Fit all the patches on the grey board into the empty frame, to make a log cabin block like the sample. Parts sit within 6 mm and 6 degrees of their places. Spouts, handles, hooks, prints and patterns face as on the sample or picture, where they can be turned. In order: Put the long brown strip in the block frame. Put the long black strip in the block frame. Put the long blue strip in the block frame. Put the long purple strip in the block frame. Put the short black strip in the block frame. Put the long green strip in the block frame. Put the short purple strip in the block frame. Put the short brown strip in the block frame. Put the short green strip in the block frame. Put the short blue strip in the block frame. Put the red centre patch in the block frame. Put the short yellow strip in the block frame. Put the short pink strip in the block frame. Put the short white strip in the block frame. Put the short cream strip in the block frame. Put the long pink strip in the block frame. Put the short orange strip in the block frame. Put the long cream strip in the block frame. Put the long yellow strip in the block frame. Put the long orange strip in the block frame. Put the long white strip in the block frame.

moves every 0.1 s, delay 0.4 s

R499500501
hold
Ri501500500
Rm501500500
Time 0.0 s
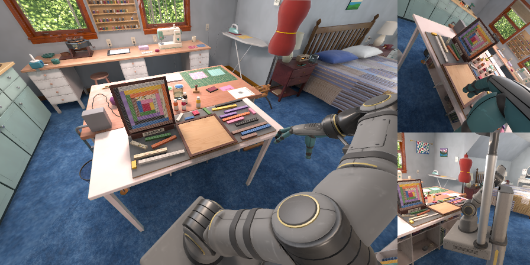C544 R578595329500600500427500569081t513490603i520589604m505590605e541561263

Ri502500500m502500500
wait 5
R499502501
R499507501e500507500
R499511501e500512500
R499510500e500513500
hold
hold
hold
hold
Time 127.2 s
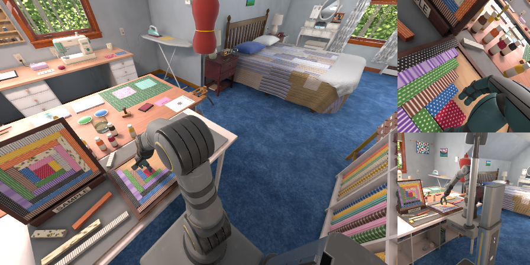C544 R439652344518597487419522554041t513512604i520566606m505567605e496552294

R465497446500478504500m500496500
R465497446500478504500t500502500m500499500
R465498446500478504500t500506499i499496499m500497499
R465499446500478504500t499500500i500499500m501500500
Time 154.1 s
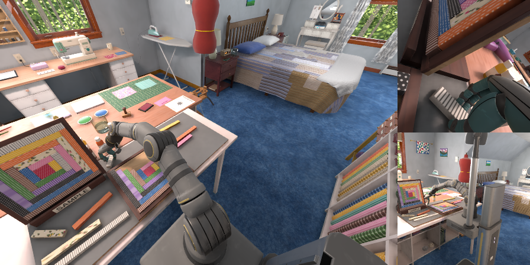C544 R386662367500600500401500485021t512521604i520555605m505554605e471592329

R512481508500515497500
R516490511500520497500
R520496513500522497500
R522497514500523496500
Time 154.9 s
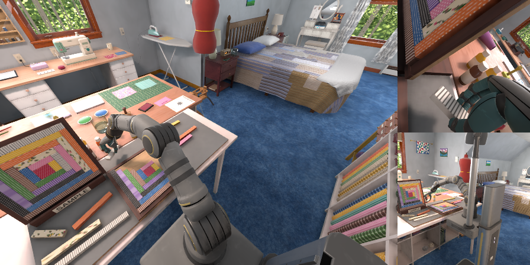C544 R394651372505600499401505515018t513524604i520554605m506554605e475579323

R523498510498523496500
R523498508498523496500
R523498507498523497500
R523498505498522497500
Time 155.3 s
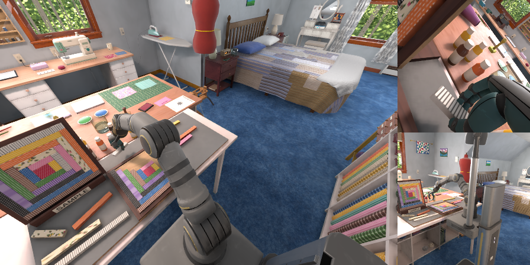C544 R402650376508600496410509543018t513524604i520554605m506554605e476573319

R523499504498522497500
R522499503497523497500
R522499502497523497500
R522499501497523498500
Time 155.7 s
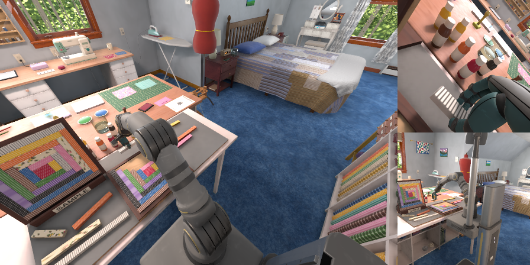C544 R411650379510599490427514566018t513524604i520554605m506554605e475569314

R523500500497522498500
R523500499497522498500
R523500498496523498500e495496488
R522500496496523499500e495497488
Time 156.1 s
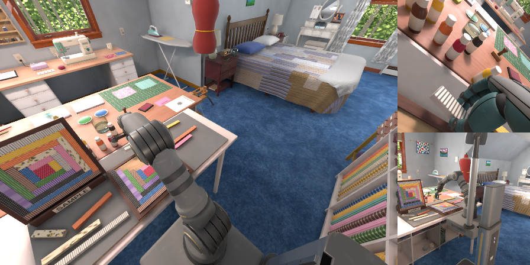C544 R419650379510598483449519584018t513524604i520554605m506554605e474567309

R522500495496523499500
R523501493496522499500
R523501492496522499500
R523502491496523499500
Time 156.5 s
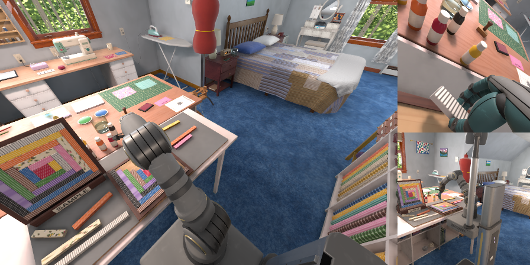C544 R427650378505597477475524594018t513524604i520554605m506554605e473566305

R522502490496523500500
R522502489496523500500
R522501487497522501500
R522502486497522501500
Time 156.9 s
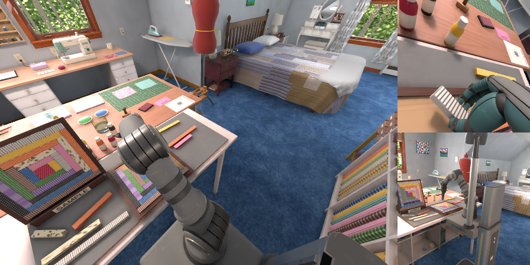C544 R435650375499596471503529596018t513524604i520554605m506554605e473564302

R522502484496522501500
R522503484496523501500
R521502483496523501500
R519502484497522501500
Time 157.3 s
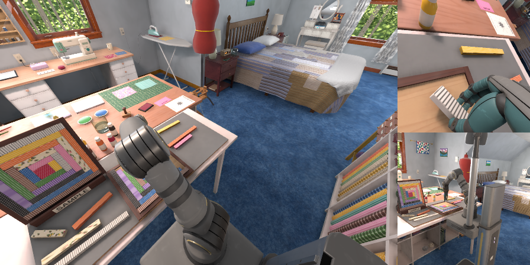C544 R443651370489594469530533590018t513524604i520554605m506554605e474561298

R515504487497519502500
R510505491498514501500
R506504496499509501500
hold
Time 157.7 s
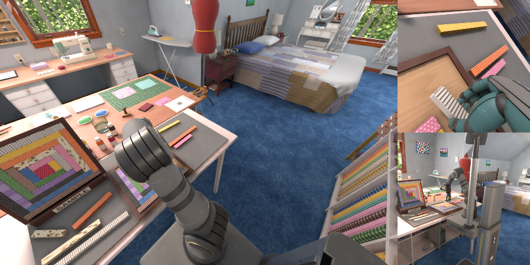C544 R450651364478593470553537576018t513524604i520554605m506554605e476559295

hold
R500500500
hold
R500502500499499500500
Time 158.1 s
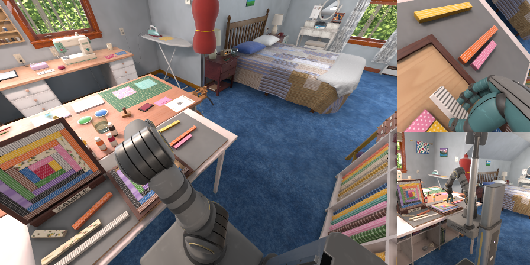C544 R453653362473592472563539567018t513524604i520554605m506554605e477558294

R499509501499498499500
R499516501499497499500
R498516498
R498511495
R500505492
R502503491
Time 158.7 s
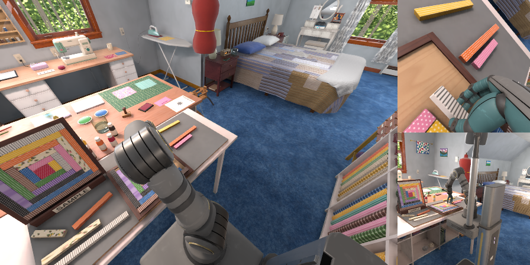C544 R452656362474592470562540568018t513524604i520554605m506554605e475560295

R503501494
hold
hold
hold
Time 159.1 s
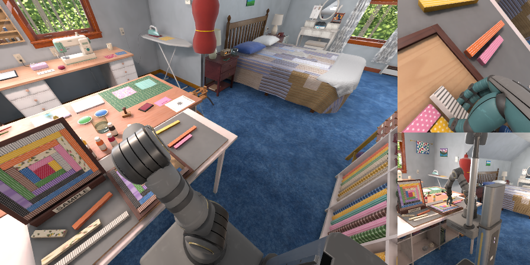C544 R452659359474592470561540569018t513524604i520554605m506554605e475560295

Rt500505499i500498499m500497499
Rt499500500i500499500m500499500
Rt500499500i500501500m500501500
Rt500499500i500502500m500502500
Rt500498500i500503500m500503500
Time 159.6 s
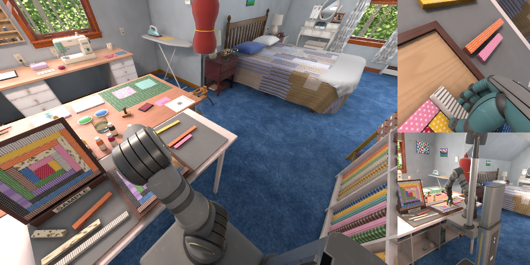C544 R453659358474592470561540569018t513523604i520554605m506554605e475559294

hold
hold
Ri500501500m500503500
R500494500t500499500i500501500
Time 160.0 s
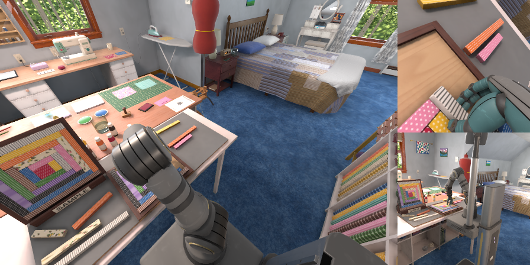C544 R453659358474592470561540569022t513521604i520557605m506556605e475559294

R500484500
R497478498500499500500i500501500
R491481493501496499500
R481488484502493498500
R470493475504491497500
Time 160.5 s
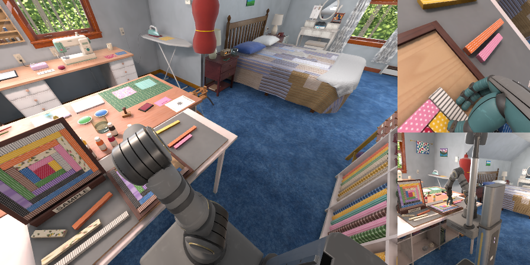C544 R453658358474592470561540569026t512520604i520558605m506560605e476559293

R461495467505490496500
R454496461505489496500
R451496458505488497500
R449496457505488497500
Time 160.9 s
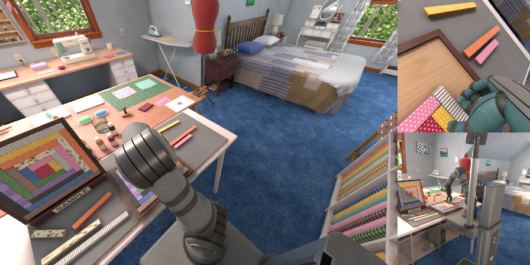C544 R448652355477593470558538573027t512520604i520559605m506560605e479557289

R449497457506488497500
R449498457506488497500
R450498457505488498500
R450499457505489498500
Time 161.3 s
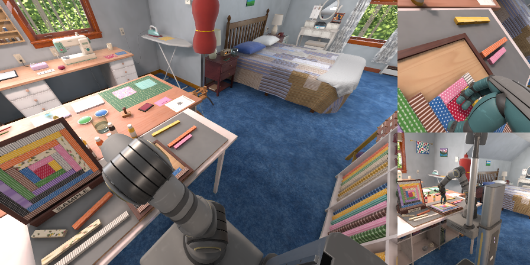C544 R432650341486595474548530582027t512520604i520559605m506560605e476557282

R450500457505489498500
R450501457506488499500
R450501457506488499500
R450502456506488499500
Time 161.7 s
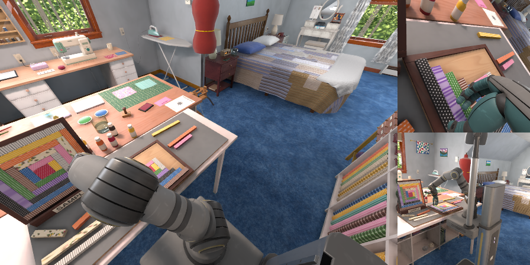C544 R414649325493598479536522591027t512520604i520559605m506560605e469561275

R450502457506489499500
R450503457506488500500
R452503459506488500500
R456503461506488500500
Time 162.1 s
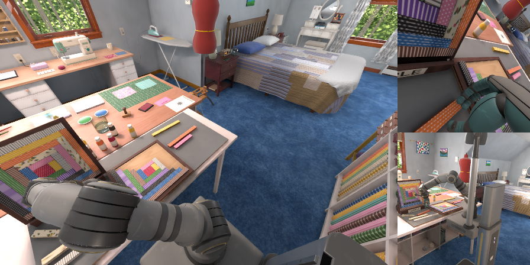C544 R395650309498599486523514596027t512520604i520559605m506560605e461570268

R464506468505489501500
R472512476504491501500
R482513485503494501500
R492509493
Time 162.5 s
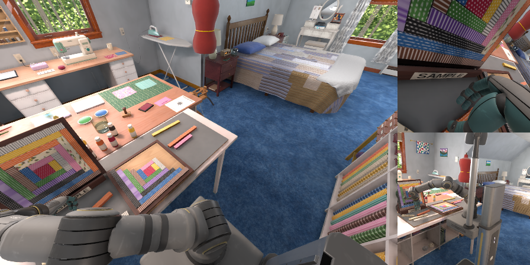C544 R377651293501600494508505599027t512520604i520559605m506560605e452583263

hold
hold
hold
hold
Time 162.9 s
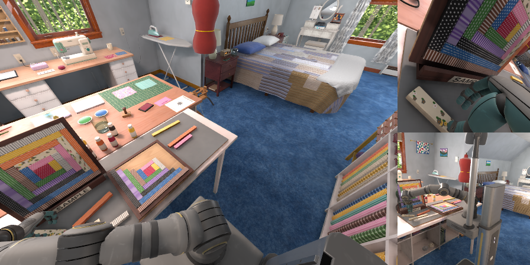C544 R368655285501600500498500600027t512520604i520559605m506560605e448593262

hold
hold
R500499502
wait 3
R501505500
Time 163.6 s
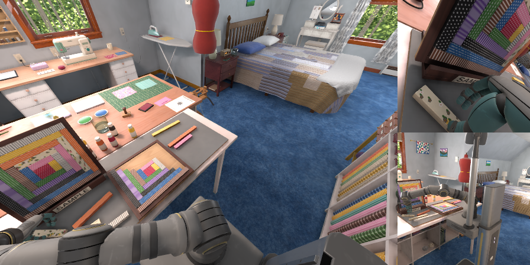C544 R368656285500600500498500600027t512520604i520559605m506560605e448593262

R502511500
R502515500
R501513500
R500510500
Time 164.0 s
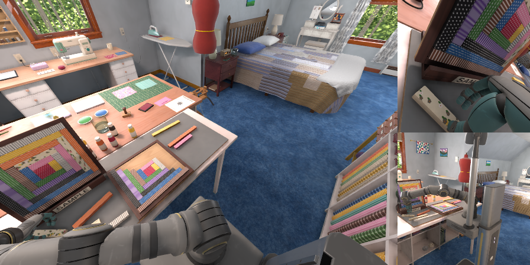C544 R368656285500600500498500600027t512520604i520559605m506560605e448593262

R500507501
R501504501
hold
hold
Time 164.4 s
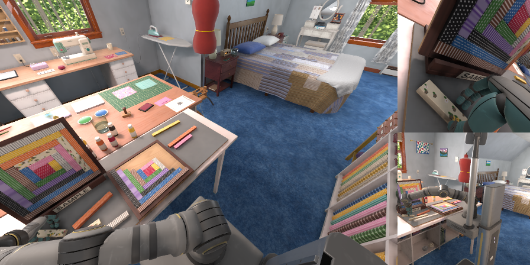C544 R368661284500600500498500600027t512520604i520559605m506560605e447595261

hold
R500500501t500502501i500498501m499497500
Rt500504501i500496501m499495500
Rt500504500i500495500m500495500
R501500501t500505500i500495500m500495500
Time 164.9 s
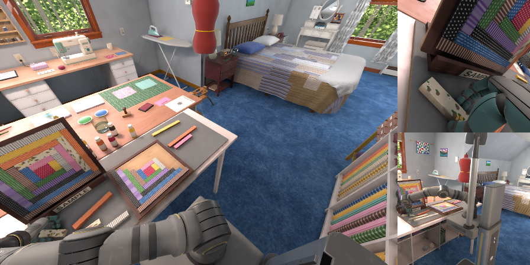C544 R368662285500600500498500600027t512520604i520559605m506560605e447595261

Rt501505499i500497499m500498499
R501498501t501509498i499496499m500497499
R500489501t501512497i499495498m500496498
R501478501t501511497
R507471506500503500500t501511497i499493498m500494498
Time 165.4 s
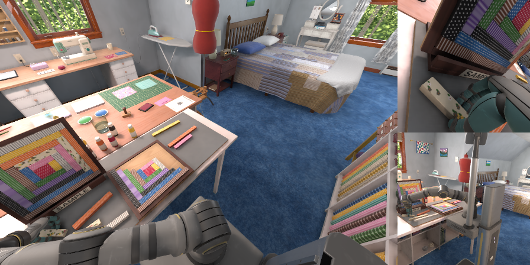C544 R368662285500600500498500600019t513523605i520555606m505555606e447595261

R516472511500507500500
R527481520500512500500
R537489527500515500500
R546495534500517500500
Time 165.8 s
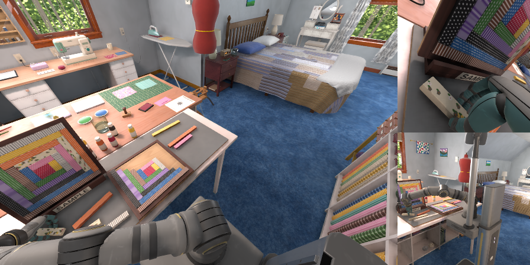C544 R369656285500600500499500600018t513524605i520555605m506555605e448592261

R552496538500518500500e521468499
R555496540500518500500
R555496540500518499500
R555497540500518499500
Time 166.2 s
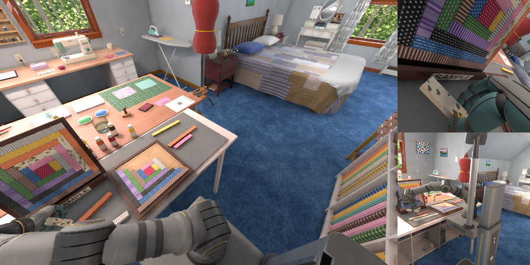C544 R380651294500600500516500599018t513524605i520554605m506554605e454581262

R555498541500518499500
R555498540500518499500
R555498540500518499500
R555498540500518499500
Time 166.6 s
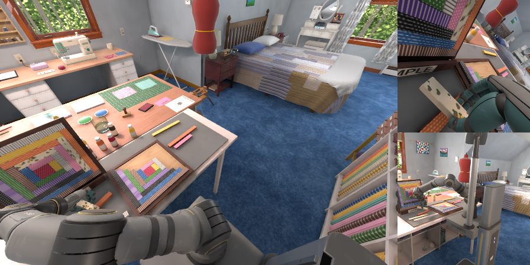C544 R400650308500600500537500593018t513524605i520554605m506554605e462570263

R555499540501518500500
R555499540501518500500
R554500540500518500500
R554500540500517499500
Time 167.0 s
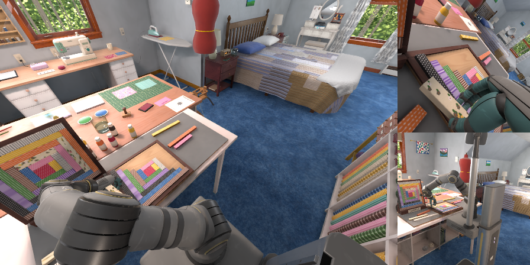C544 R420650322500600499557500582018t513524605i520554605m506554605e468564268

R555501540500517499500
R555501540500517500500
R555502540500518500500
R554502540500518500500
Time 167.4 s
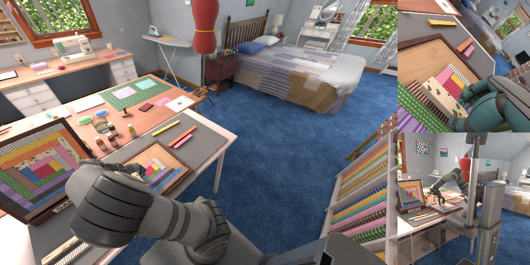C544 R440650337500600500574500567018t513524605i520554605m506554605e471560273

R554502540500518499500
R554502540500517499500
R554502540501517500500
R551503537501518500500
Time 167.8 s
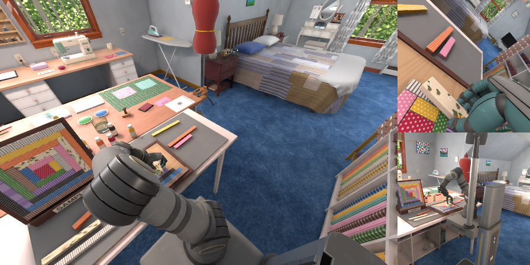C544 R460650351500600500587501549018t513524605i520554605m506554605e472560280

R546504533501517500500
R535511526500515500500
R525518518500511500500
R513522510500507500500
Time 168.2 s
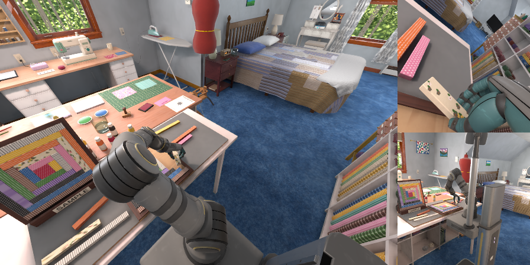C544 R479651365500600500596500528018t513524605i520554605m506554605e469563290

R505521504
R501516501
R500512500
hold
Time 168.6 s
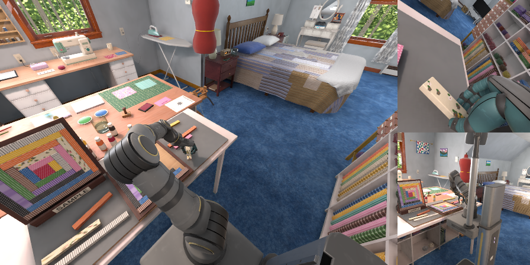C544 R490657373500600499599500513018t513524605i520554605m506554605e466568300

R500503500t501512497i500495499m499495498
hold
hold
hold
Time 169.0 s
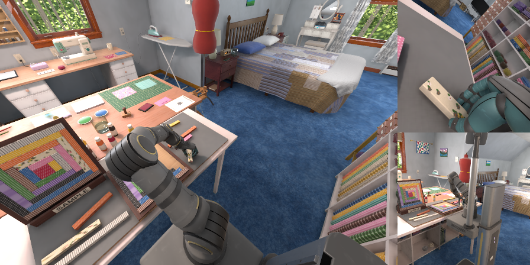C544 R490662373500600500599500512018t513524605i520554605m506554605e464571302

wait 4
Rt500506498i499497499m500497499
Rt500499500i500499500m500499500
Ri500501500m500501500
Rt500499500i500502500m500502500
Rt500499500i500503500m500503500
Rt500498500i500503500m500503500
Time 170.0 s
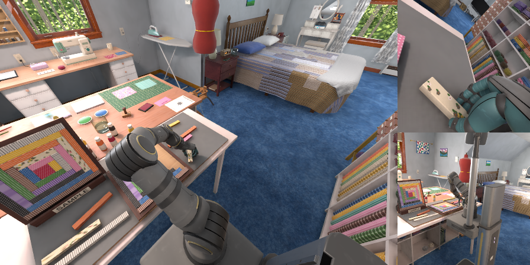C544 R490662373500600500599500512019t513523605i520555606m505555605e464571302

Rt500496500i500504500m500503500
Rt500497500
R500500500i500501500
hold
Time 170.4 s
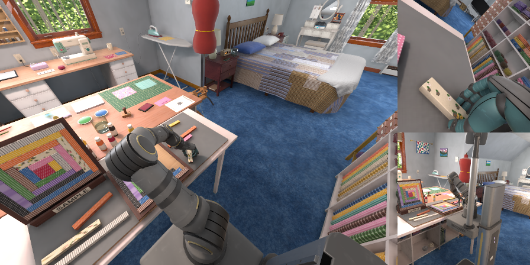C544 R490662373500600500599500512024t512521605i521558606m505558605e464571302

R500495500
R500487500
R500481503
R499482509
R499487511500495500500
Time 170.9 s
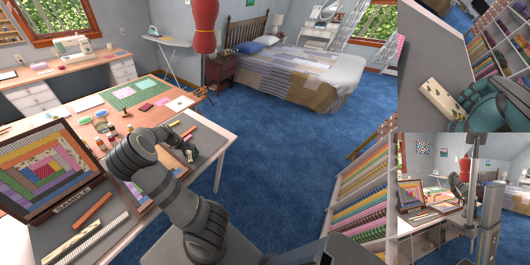C544 R490662373500600500599500512028t512519605i521560606m505560605e464571302

R499493509500485500500
R500497504500472500500
R500499501500459500500
R500500500500450500500
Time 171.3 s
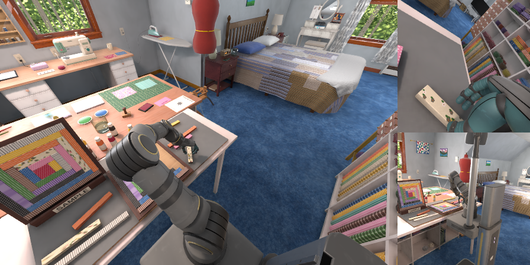C544 R490656375500600500599500513028t512519605i521560606m505560605e466569301

R500500499500446500500
R500500500500445500500
R500500500500445500500
R499501500501453500500
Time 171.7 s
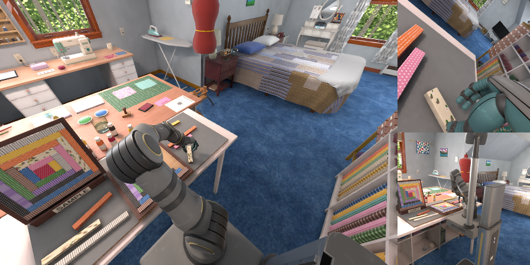C544 R490655376500600500583500556028t512519605i521560606m505560605e472562296

R500500500501468501500
R500500501500481501500
R500499501500487500500
R500500501500488500500
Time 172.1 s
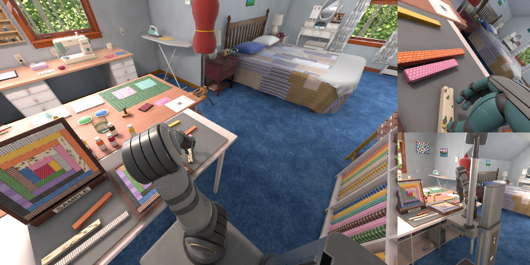C544 R489655376501600500530500595028t512519605i521560606m505560605e485555293

R499500500500488500500
R500501500499489500500
R500500500500489500500
R500500500500489500500
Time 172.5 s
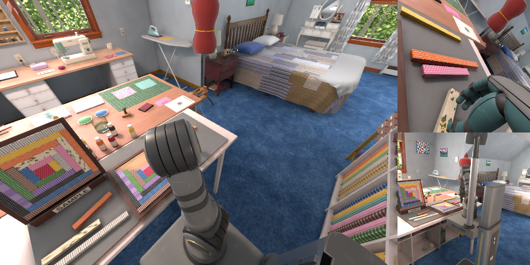C544 R489655376500600500508500600028t512519605i521560606m505560605e492553294

R500500500500488501500
R500501500499489501500
R500500501500490501500
R500500501499490500500
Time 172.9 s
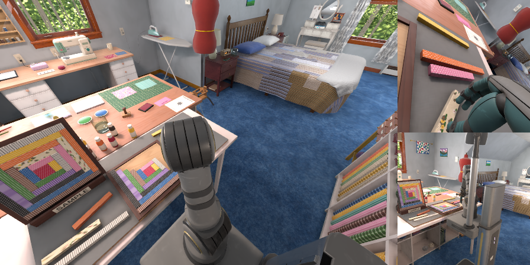C544 R489655376501600500494500600028t512519605i521560606m505560605e499552296

R500500501499490500500
R500500500499490500500
R500499500500490501500e526504503
R499500500500490501500
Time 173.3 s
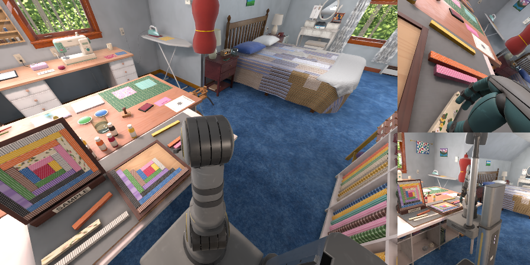C544 R489655376501600500480500598028t512519605i521560606m505560605e507552297

R499500501500490501500
R499500501500490501500
R500499501500490500500
R500500501500485500500e534513505
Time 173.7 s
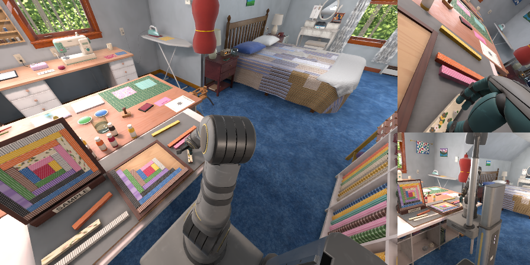C544 R490655376501600500468500595028t512519605i521560606m505560605e517553299

R499501500500472500500
R499500501500458501500e583554513
R501498502500449501500
R501498502500446501500
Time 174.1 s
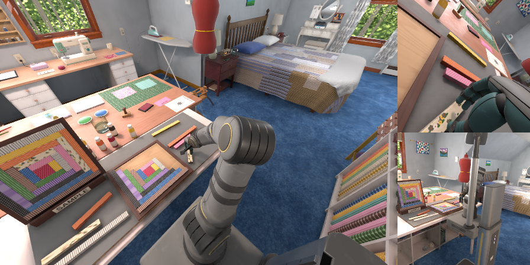C544 R489655376501600500455500589028t512519605i521560606m505560605e527556300

R500500500500445500500
R499501500500446500500
R499501499500454500500
R499501499500466500500
